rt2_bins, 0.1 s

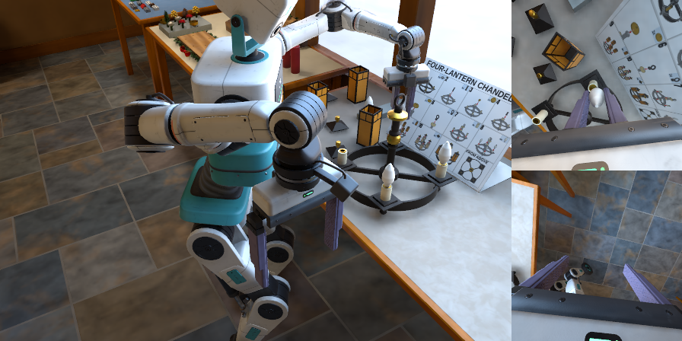R 234 -619 1145, 0 0 -100, -77 -64 0, 128. L 517 223 945, 1 0 -100, 98 22 1, 33. Base. Camera 264 -1138 1701, -14 80 -59, 99 13 -5

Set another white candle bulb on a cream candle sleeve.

0 128 128 128 128 128 128 0 126 127 126 128 128 128 209 128 128 128
